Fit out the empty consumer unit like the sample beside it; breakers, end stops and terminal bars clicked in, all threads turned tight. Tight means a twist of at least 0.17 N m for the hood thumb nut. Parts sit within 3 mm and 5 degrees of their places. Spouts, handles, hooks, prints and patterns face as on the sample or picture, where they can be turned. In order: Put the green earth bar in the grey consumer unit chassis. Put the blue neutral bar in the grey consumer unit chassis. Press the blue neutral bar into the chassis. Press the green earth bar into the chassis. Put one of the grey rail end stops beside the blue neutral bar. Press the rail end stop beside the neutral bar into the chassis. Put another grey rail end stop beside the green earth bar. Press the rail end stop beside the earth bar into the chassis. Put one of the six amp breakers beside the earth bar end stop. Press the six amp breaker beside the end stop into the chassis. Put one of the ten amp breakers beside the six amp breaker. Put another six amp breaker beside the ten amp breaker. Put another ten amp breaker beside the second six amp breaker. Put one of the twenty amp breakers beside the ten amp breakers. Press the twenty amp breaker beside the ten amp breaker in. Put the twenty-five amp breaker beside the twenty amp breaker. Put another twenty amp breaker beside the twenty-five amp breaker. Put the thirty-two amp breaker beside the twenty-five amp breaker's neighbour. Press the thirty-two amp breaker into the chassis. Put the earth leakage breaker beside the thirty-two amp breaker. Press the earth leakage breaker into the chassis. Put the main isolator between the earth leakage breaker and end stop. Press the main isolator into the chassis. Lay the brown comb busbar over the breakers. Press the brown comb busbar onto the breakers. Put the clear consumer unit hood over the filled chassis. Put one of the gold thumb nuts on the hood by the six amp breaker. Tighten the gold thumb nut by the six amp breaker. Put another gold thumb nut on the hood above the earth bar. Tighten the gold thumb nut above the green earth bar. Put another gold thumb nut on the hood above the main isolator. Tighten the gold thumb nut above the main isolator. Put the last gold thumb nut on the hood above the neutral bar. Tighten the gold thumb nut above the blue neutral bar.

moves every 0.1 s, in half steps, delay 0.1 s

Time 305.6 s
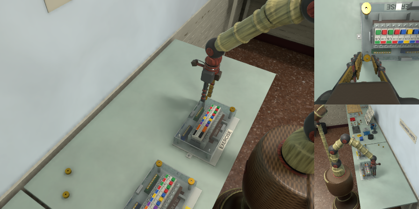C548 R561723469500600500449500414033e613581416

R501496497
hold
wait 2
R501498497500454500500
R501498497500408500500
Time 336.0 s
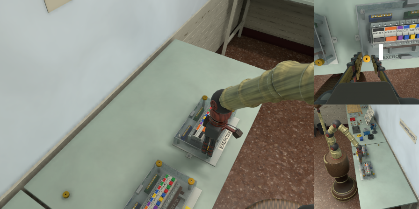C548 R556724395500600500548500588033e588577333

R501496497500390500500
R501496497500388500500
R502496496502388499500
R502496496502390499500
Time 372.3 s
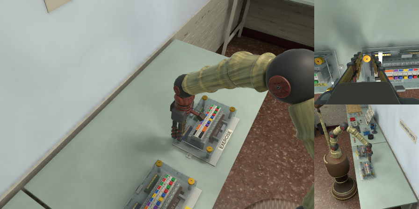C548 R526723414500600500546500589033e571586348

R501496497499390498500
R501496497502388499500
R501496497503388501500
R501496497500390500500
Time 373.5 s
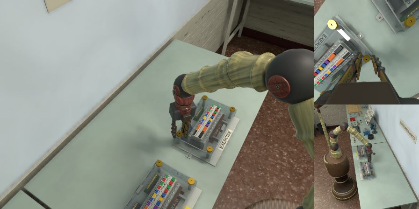C548 R526723414500600500407500464033e571586348

R501496497500546500500
R501496497500588500500
R501496497500608500500
R501496497500612500500
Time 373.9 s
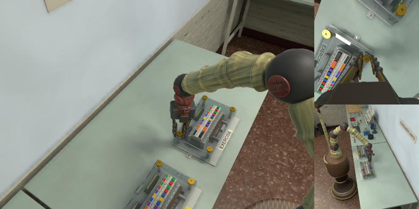C548 R526723414500600500400500503023e571586348

R501496497501612502500
R501496497501612502500
R501496497498612501500
R501496497498612501500
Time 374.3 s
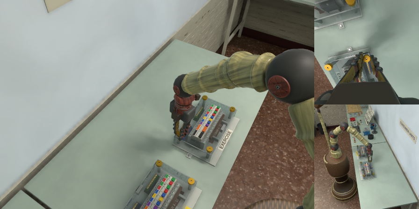C548 R526723414500600500435500576023e571586348

R500496496501612502500
R500496496501610502500
R500496496499610503500
R501496497499612503500
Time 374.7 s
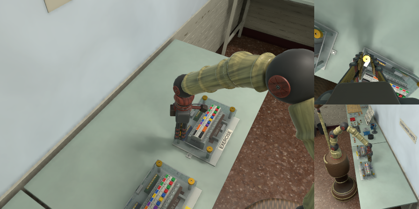C548 R527723414500600500512500599023e571586348

R501496497499612503500
R501496497499612503500
R501496497499612503500
R501496497499612503500
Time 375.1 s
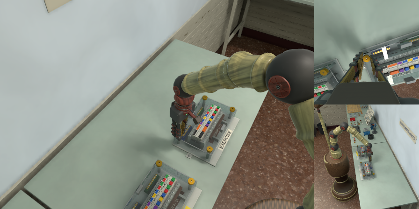C548 R527723414500600500582499557023e571586348

R501496497499612503500
R501496497499612503500
R501496497499612503500
R501496497499612503500
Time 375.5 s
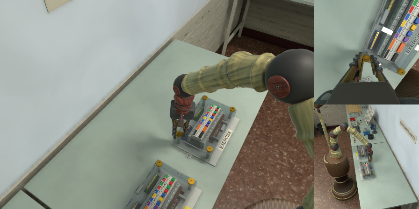C548 R527723414501600500598499478023e571586348

R501496497501612502500
R501496497501610502500
R501496497501610502500
R501496497501612502500
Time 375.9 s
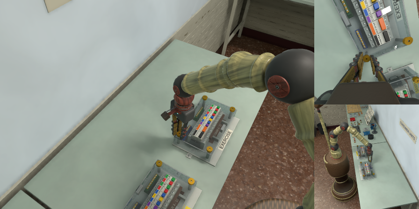C548 R526723414500600500550500413023e571586348

R501494497501612502500
R501494497501612502510
R501494497501612502500
R501494497501604502500
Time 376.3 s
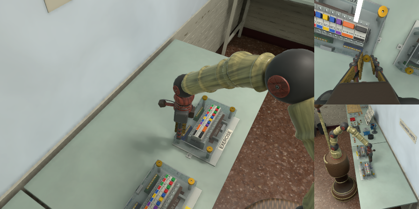C548 R526724414500600500469500405023e571586348

R501494497500566500500
R501494497500524500500
hold
hold
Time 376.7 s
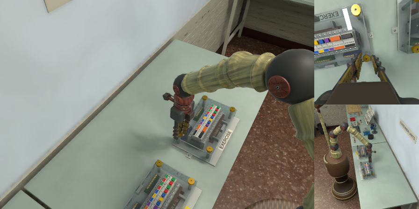C548 R526723414500600500434500424033e571586348

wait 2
R502498496500454500500
R503498498500408500500
R502496499500388500500
R501496497502388499500
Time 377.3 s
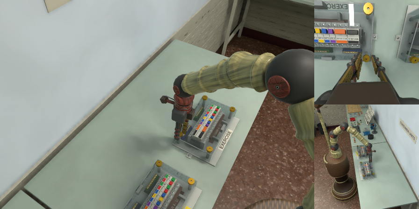C548 R526723414500600500463500407033e571586348

R501496497502388499500
R502496496500388500500
R502496496500388500500
R501496497500388500500
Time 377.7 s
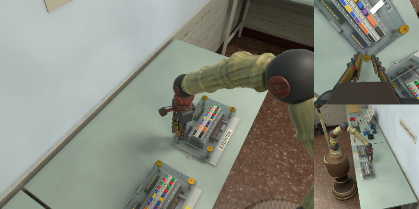C548 R526723414500600500544500410033e571586348

R501496497502388499500
R502498499502388499500
R501498497502388499500
R501496497500388500500
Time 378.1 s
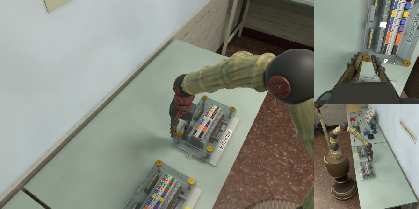C548 R526723414500600500596500472033e571586348

R502496496499388498500
R503496498501388497500
R501496497502388499500
R501496497500390500500
